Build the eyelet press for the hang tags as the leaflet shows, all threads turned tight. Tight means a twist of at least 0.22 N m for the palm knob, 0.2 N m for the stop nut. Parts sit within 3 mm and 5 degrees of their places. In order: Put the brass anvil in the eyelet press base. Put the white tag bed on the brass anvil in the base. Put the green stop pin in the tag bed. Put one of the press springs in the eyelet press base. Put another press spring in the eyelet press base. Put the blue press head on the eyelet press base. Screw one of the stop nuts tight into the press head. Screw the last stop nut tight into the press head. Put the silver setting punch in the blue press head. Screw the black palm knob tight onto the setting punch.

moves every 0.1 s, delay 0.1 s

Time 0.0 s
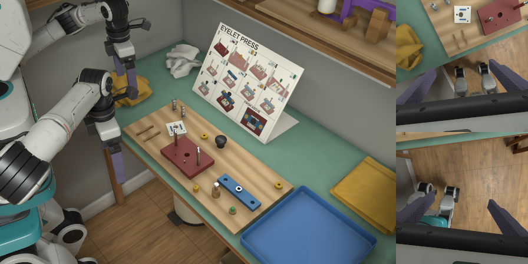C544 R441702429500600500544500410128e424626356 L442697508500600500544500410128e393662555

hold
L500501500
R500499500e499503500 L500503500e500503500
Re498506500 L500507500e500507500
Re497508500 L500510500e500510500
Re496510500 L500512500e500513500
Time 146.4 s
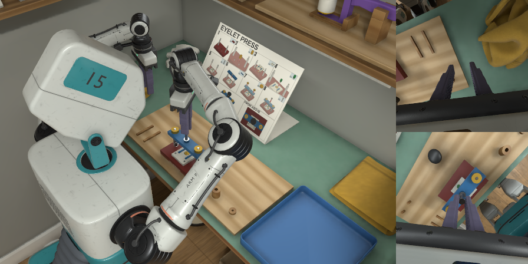C544 R489723481500600500467500406014e517664412 L452731547501600500453500588037e383692538

R500517500
R500516500
R500514500
R500508500
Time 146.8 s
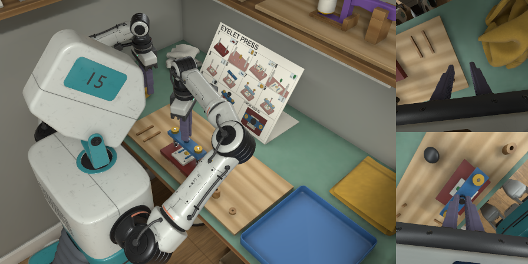C544 R489730481500600500467500406014e519667413 L452731547501600500453500588037e383692538

R500503500
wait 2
R500502500500500500540
R500502500500500500540
R500502500499500500540
R500502500499500500538
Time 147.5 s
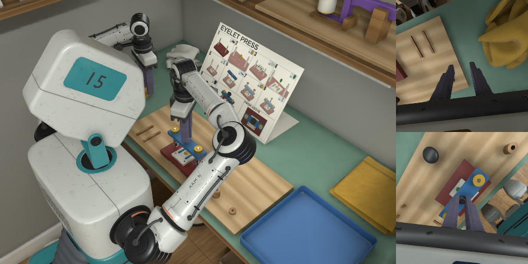C544 R489731481500600500467501406020e520668413 L452731547501600500453500588037e383692538

hold
hold
R500493500
R501482501e494491498
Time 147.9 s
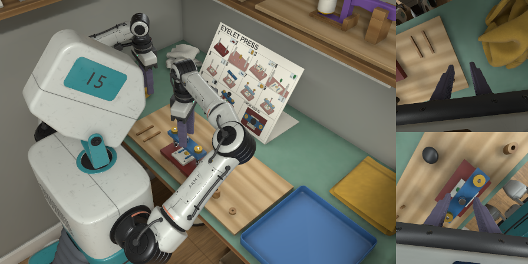C544 R489732481500600500467500406054e520668413 L452731547500600500453500588037e383692538

R511483506500492500500
R526497514500477500500
R536513519500466500500
R539523520500461500500
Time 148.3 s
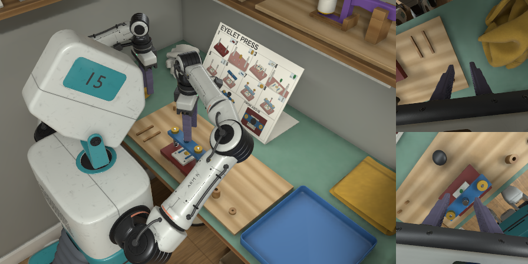C544 R495727484500600500482500402058e519668414 L452731547501600500453500588037e383692538

R539526520500459500500
R538527520501459499500
R533524518501464499500
R526518514501472499500
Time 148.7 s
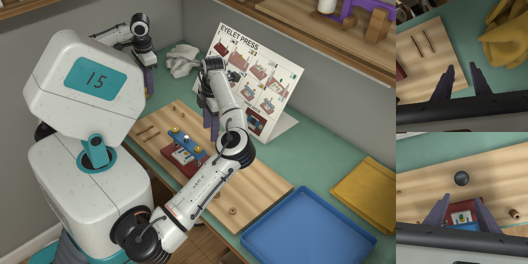C544 R511737493499600499540500409058e522680420 L452731547501600500453500588037e383692538

R516511509500482499500
R507505504
hold
hold
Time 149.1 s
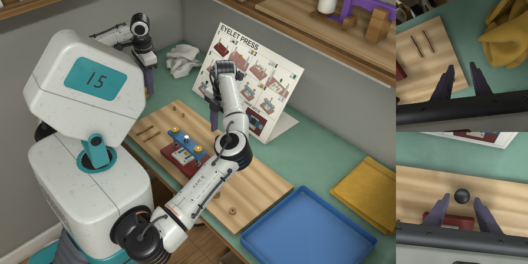C544 R519743497500600499565499424058e521685423 L452731547501600500453500588037e383692538

hold
R500508499501500500500
R499517499
R500521499
